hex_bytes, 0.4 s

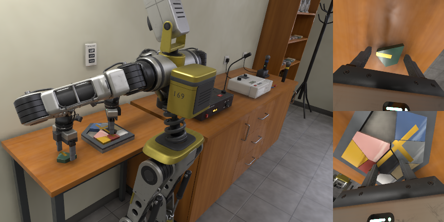R -208 651 1151, 0 100 0, -31 0 95, 57. L -361 674 945, 0 100 -1, 78 -1 -62, 87. Base. Camera 1502, 5 41 91, 99 -11 0

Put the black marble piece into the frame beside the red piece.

80080280780080080059380080080080080080093A800800800
